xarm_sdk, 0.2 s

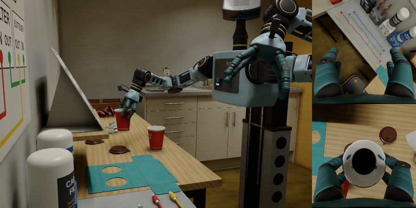R 515 -282 165, 46 5 -89, 9 -100 -1, 60, tips 19 -38 131, 19 39 132, -19 36 131, -19 -37 131. L 334 478 374, 52 29 -80, 74 -63 25, 112, tips 19 66 131, 19 -66 131, -19 -66 131, -19 66 131. Base. Camera 751 1012 415, -30 -94 -15, -95 30 1
right.set_servo_cartesian([515.4, -281.6, 165.2, -179.4, -27.2, 4.8])
right.set_gripper_position(460)
right.move_thumb(18.6, -37.6, 131.1)
right.move_index(18.6, 39.1, 131.6)
right.move_middle(-18.6, 35.8, 131.0)
right.move_ring(-18.6, -36.8, 130.9)
left.set_servo_cartesian([333.6, 477.7, 374.3, 162.8, -32.7, 59.1])
left.set_gripper_position(850)
left.move_thumb(18.6, 66.1, 131.0)
left.move_index(18.6, -66.2, 131.0)
left.move_middle(-18.6, -66.2, 131.0)
left.move_ring(-18.6, 66.2, 131.0)
base.move(0.0, 0.0, 0.0)

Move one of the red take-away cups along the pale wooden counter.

right.set_servo_cartesian([491.0, -351.8, 163.0, -180.3, -27.1, -3.4])
right.set_gripper_position(347)
right.move_thumb(18.6, -33.5, 130.6)
right.move_index(18.6, 32.3, 130.5)
right.move_middle(-18.6, 29.1, 130.4)
right.move_ring(-18.6, -30.0, 130.3)
left.set_servo_cartesian([333.4, 477.8, 374.3, 162.8, -32.7, 59.1])
